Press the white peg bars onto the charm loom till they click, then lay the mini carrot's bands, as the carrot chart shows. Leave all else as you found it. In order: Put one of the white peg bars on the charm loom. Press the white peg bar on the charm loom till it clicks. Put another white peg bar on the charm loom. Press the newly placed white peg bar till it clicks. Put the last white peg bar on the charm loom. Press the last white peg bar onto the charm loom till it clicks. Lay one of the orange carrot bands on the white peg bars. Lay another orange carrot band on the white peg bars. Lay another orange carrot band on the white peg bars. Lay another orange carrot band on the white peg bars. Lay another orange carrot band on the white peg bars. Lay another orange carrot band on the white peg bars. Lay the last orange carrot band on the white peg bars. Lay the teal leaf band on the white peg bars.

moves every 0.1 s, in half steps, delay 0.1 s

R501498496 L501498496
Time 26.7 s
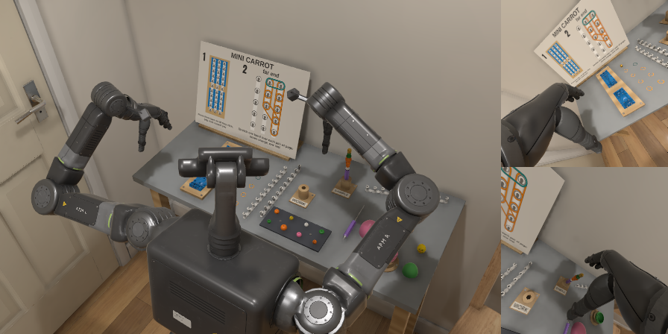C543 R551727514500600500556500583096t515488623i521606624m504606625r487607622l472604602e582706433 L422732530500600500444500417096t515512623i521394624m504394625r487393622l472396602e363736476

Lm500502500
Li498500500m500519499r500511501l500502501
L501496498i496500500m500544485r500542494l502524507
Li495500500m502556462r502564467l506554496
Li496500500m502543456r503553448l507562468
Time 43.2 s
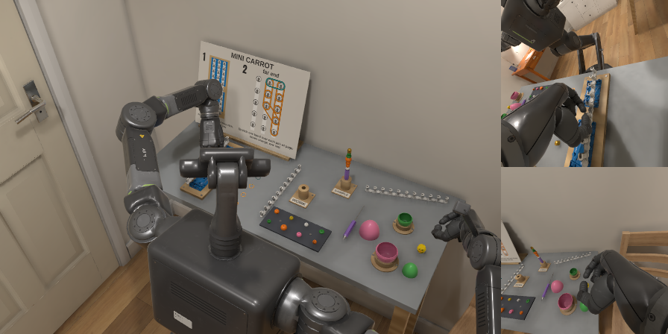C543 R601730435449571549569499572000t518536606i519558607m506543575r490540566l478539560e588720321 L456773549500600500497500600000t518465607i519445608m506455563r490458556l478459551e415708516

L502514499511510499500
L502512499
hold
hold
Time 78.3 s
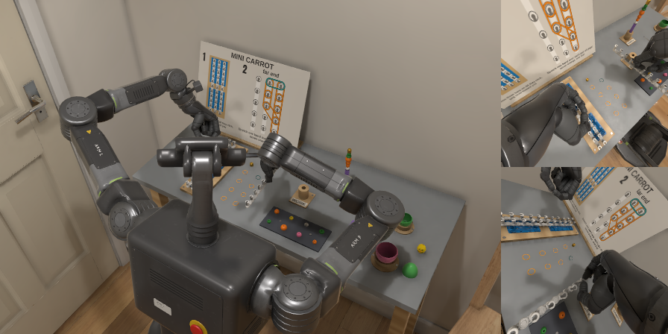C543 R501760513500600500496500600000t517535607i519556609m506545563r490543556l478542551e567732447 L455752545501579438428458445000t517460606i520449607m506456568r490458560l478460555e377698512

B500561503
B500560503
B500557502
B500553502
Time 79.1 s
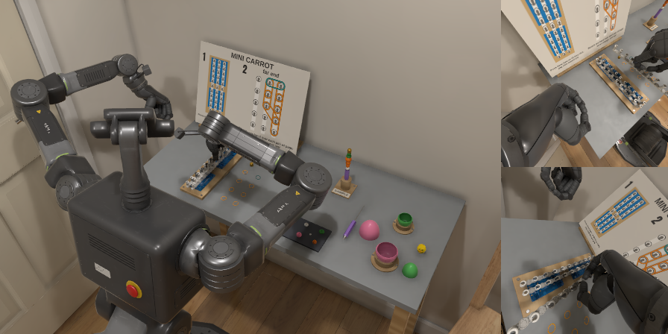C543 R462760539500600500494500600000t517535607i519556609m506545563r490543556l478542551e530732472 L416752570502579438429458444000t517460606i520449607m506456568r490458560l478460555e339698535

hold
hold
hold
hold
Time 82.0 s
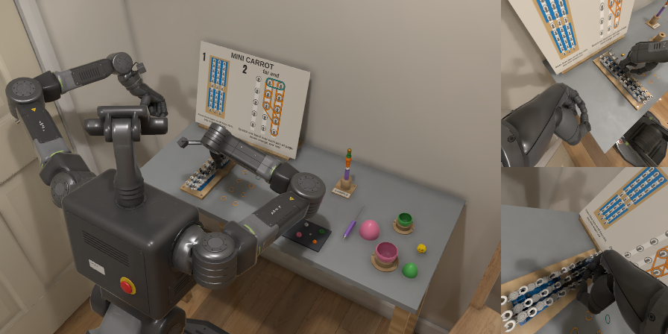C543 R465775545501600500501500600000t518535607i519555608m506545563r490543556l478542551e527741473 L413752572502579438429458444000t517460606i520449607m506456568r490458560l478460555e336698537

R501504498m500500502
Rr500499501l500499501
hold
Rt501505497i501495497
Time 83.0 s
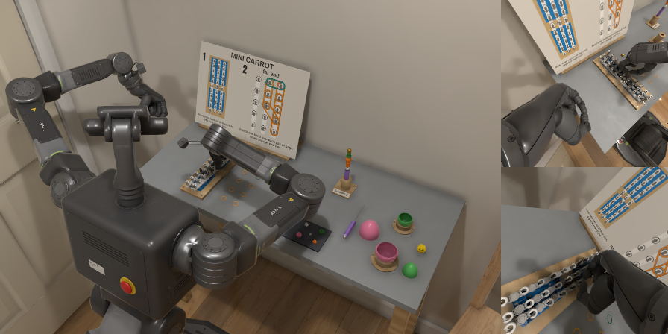C543 R465776545500600500502500600000t518535607i519555608m506545563r490543556l478542551e527741473 L413752572502579438429458444000t517460606i520449607m506456568r490458560l478460555e336698537

hold
R501502498
R499504498
hold
R501506496
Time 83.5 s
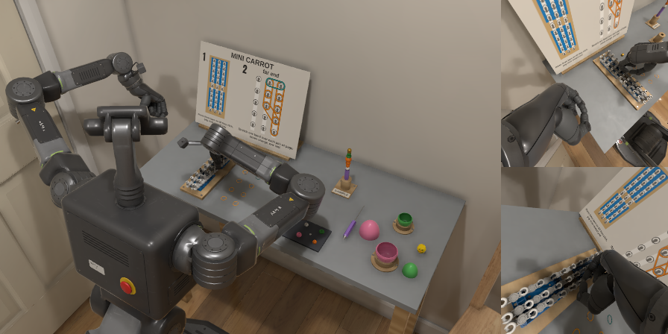C543 R465776545500600500502500600000t518535606i519556608m506545563r490543556l478542551e527741473 L413752572502579438429458444000t517460606i520449607m506456568r490458560l478460555e336698537

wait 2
R501504496t501504498i501496498
Rt500500501i500499500
R501502496t500499500i500501500
R501500496t500498500i500502500
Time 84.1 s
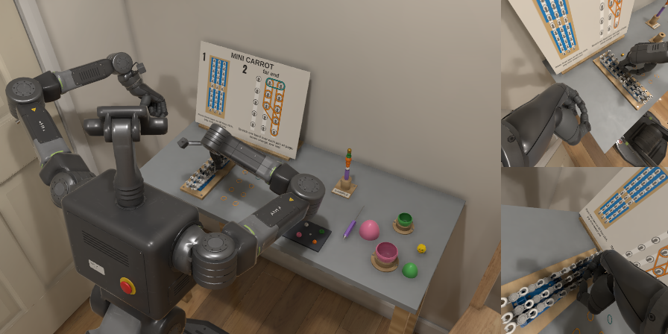C543 R465776545500600500502500600000t518535606i519556608m506545563r490543556l478542551e527742473 L413752572502579438429458444000t517460606i520449607m506456568r490458560l478460555e336698537

Rt500497501i500503500
Rt500496500i499504500
R501492498t500498500i499505500m500499502r500499502l500499501
R501488498m500499506l501498503
R499488498r500498506l501497504
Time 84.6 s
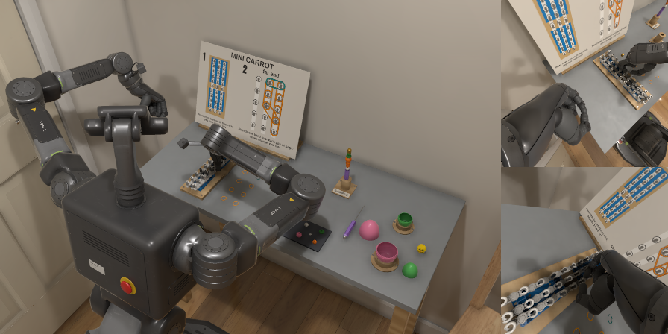C543 R465776545500600500502500600006t518531606i518560608m506545563r490543557l478542551e527742473 L413752572502579438429458444000t517460606i520449607m506456568r490458560l478460555e336698537

Rm500500506r500499504l501499505
Rm500500506
Rr500500502l500500503
Rm500500502
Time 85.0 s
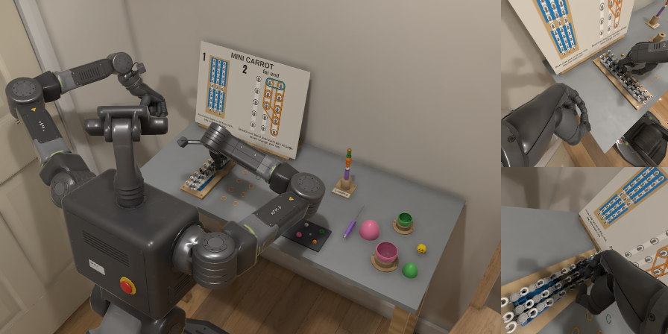C543 R465775545500600500502500600007t518532606i518562608m506544571r490541562l479539557e527741473 L413752572502579438429458444000t517460606i520449607m506456568r490458560l478460555e336698537

Rt500505500i501495500m500500502r500499504l500500502
hold
Ri501495500
Ri500495500
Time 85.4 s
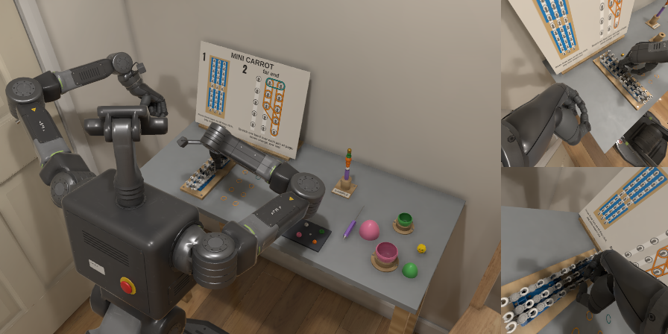C543 R465775545500600500502500600002t518535606i518559608m507543574r490540565l478539559e527741473 L413752572502579438429458444000t517460606i520449607m506456568r490458560l478460555e336698537

Ri500495500
Rt500501500i501495500
Rt500502500i501496500
Rt500503500
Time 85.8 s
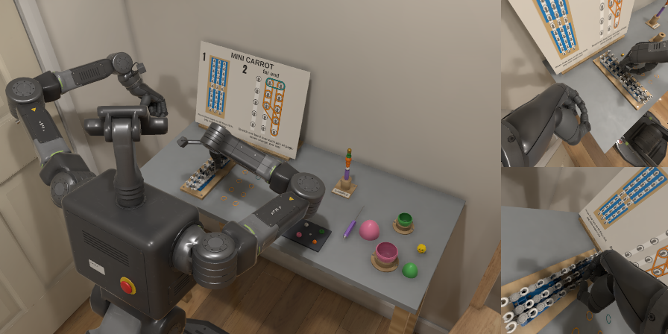C543 R465775545500600500502500600000t518537606i519554608m507543575r490540566l478539559e527741473 L413752572502579438429458444000t517460606i520449607m506456568r490458560l478460555e336698537

Rt500504500
Rt500504500
Rt500500499i500498499
R501500498t500502498i500497498m500500498r500500499l501500499
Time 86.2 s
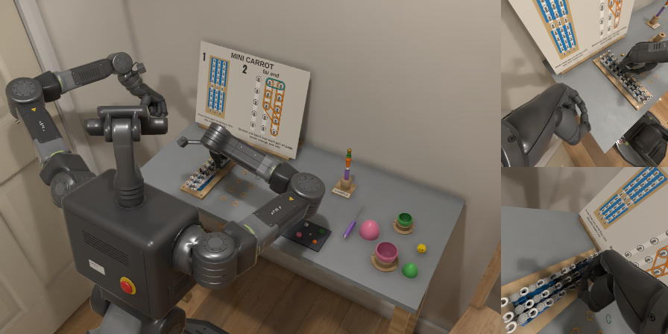C543 R465775545500600500502500600000t518540607i519552609m507543575r490540566l478539559e527741473 L413752572502579438429458444000t517460606i520449607m506456568r490458560l478460555e336698537

R501504498m500500497r500500497l501500498
R501508496m500500497l500500497
R501508496m500500497r500500497
R501512496t501503499i501497499m500500497r500501498
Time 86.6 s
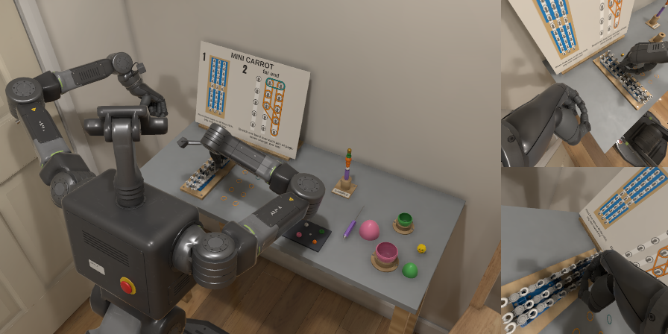C543 R465776545500600500502500600000t517540606i519551607m507544572r490540563l479540557e527741473 L413752572502579438429458444000t517460606i520449607m506456568r490458560l478460555e336698537

R501516496t501506497i501494497m500500497r500501498l500501498e500502500
R501522496t501508496i501493496m500500497r500500497l501501498
R501522496m500500497r500500497l501501498
R501522496m500500497l500501498
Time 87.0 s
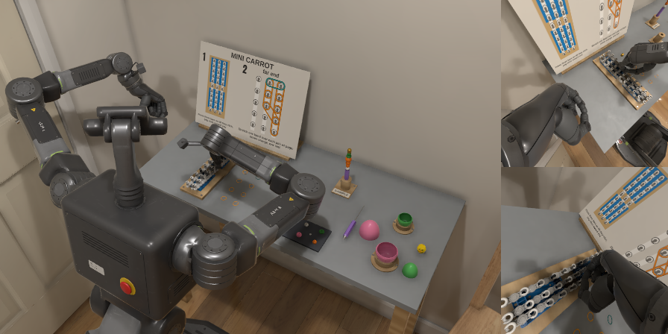C543 R465776545500600501502499600000t518540604i521550605m507544568r491540560l479540555e527741473 L413752571502579438429458444000t517460606i520449607m506456568r490458560l478460555e336698537

Rt501507498i499494498m500500497r499501497l500500498
Ri498495499m500500497l500500498
R503520497m500501498l500501498
Ri500494498m500501498r500501499
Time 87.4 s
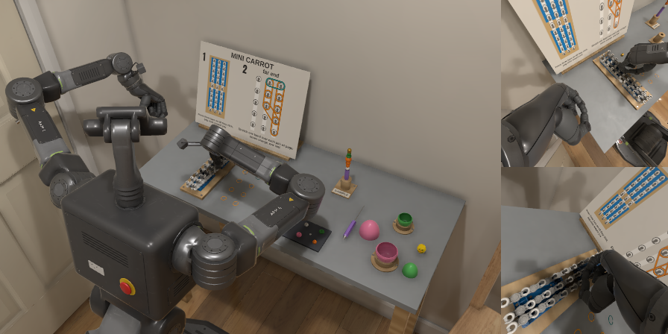C543 R464776545499600501501499600000t516540604i520550605m507544564r490541557l479541552e527741473 L412752571502579438429458444000t517460606i520449607m506456568r490458560l478460555e336698537

R505524495
R505526495r500501499
Rr500501499
hold
R505526497
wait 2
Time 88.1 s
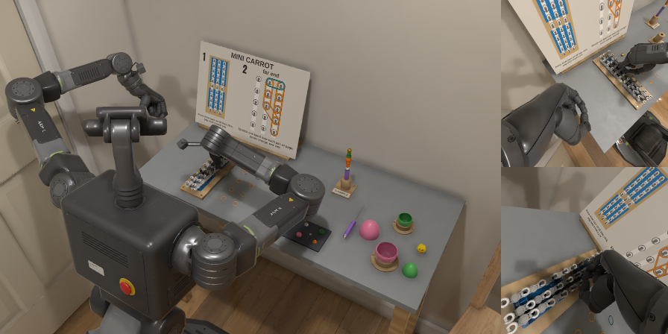C543 R464776545499600501501499600000t516540604i520550605m507545563r490543556l478542551e527741473 L412752571502579438429458444000t517460606i520449607m506456568r490458560l478460555e336698537

R505528495
R505532495
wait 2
R505526497
R505522497
R505518497
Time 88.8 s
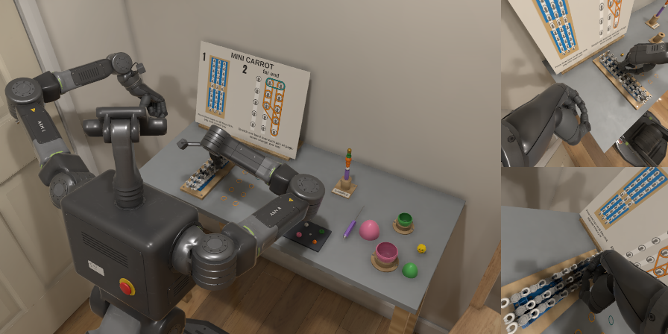C543 R464777545499600501501499600000t516540603i520550605m507545563r490543556l478542551e527741473 L412752571502579438429458444000t517460606i520449607m506456568r490458560l478460555e336698537

R505514495
R505508495
R505504497
R505500497
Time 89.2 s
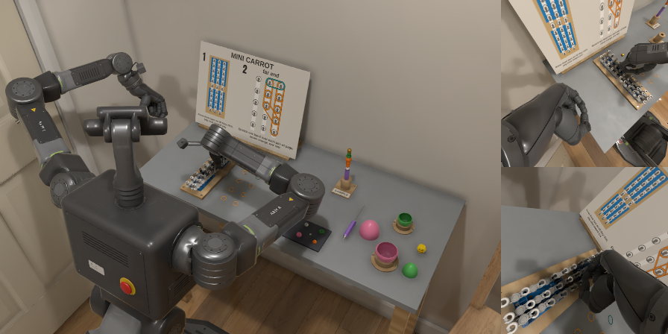C543 R464776545500600501501499600000t516540604i520550606m507545563r490543556l478542551e527741473 L413752572502579438429458444000t517460606i520449607m506456568r490458560l478460555e336698537

R505496497
R503492497
R501490496
hold
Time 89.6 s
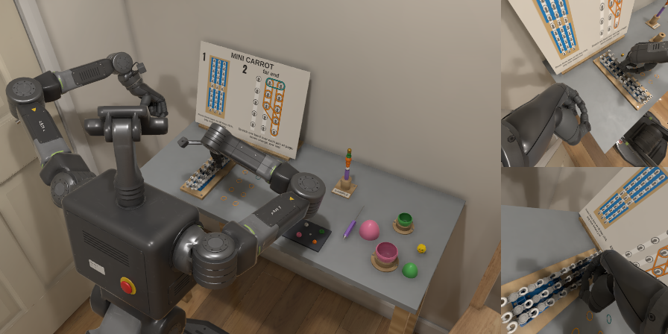C543 R465776545500600500502500600000t516540605i520550607m507545563r490543556l478542551e527741473 L413752572502579438429458444000t517460606i520449607m506456568r490458560l478460555e336698537

hold
R501498498
R501498498
hold
Rt502502499i500500499m500499503r500499502l501499502
Rt502494502i499508501m500498507r500499503l501497504
Rt501490502i498513501m500499507r500499506l501498507
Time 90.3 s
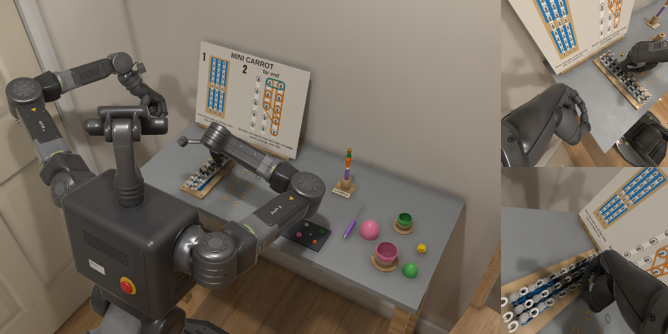C543 R465775545500600500502500600000t516540605i520550607m507544563r490542556l478542551e527740473 L413752572502579438429458444000t517460606i520449607m506456568r490458560l478460555e336698537

Rm500500505r500499505
Rt500494500m499501506l500500504
Rt500499499i500501500r500500502
Rm500500502r500500502l500500501
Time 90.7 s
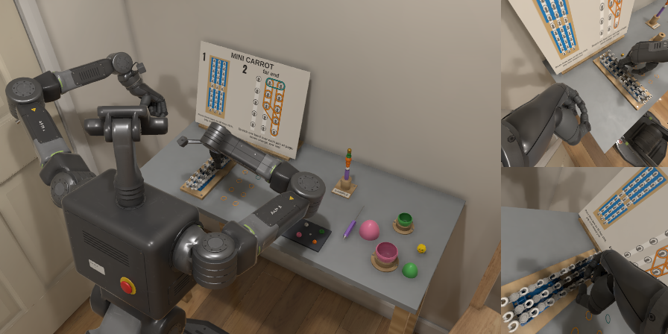C543 R465775545500600500502500600007t517531607i518563608m507543571r490541563l479540558e527740473 L413752572502579438429458444000t517460606i520449607m506456568r490458560l478460555e336698537

Rm500500501r500500502l500500501
Rr500500502
hold
Rr500499501
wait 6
R502500499
R502502499
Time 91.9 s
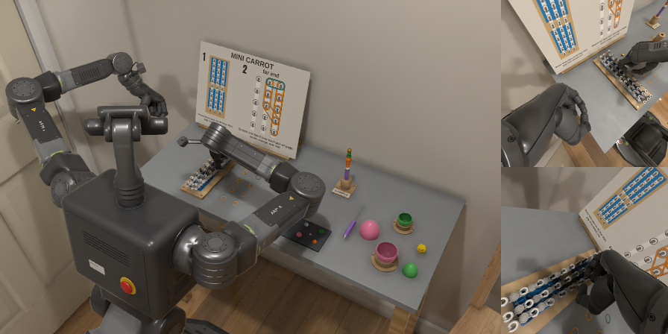C543 R465775545500600500502500600007t517531606i518562608m506543574r490540566l479539559e527740473 L413752572502579438429458444000t517460606i520449607m506456568r490458560l478460555e336698537

R502504499
R501504498 L501496496
R501504496
R501504496
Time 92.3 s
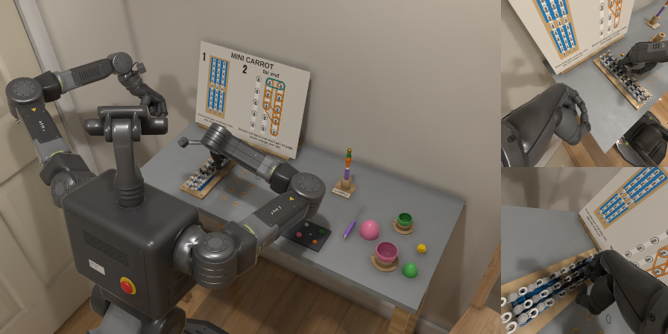C543 R465776545500600500502500600007t517531606i518562608m506543574r490540566l479539559e527741473 L413752572502579438429458444000t517460606i520449607m506456568r490458560l478460555e336698537

hold
R501500498
hold
hold
hold
